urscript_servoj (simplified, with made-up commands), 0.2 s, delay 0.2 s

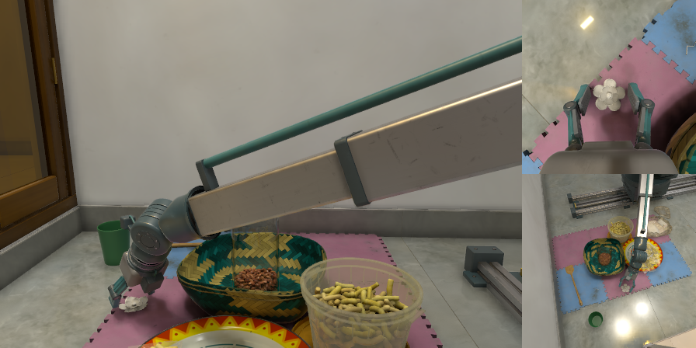R joints -66 68 221 221 -22 -35 -145, 495 861 40, 43 43 -79, 71 -71 0, 62. Torso joints 65. Camera -208 555 450, 97 6 -23, 6 -100 -1
servoj([-1.1446, 1.1911, 0.221, 0.221, -0.3912, -0.6026, -2.5249])
rq_move(90)
set_torso([0.065])

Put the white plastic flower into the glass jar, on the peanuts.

servoj([-1.1445, 1.1800, 0.223, 0.223, -0.3967, -0.5925, -2.5180])
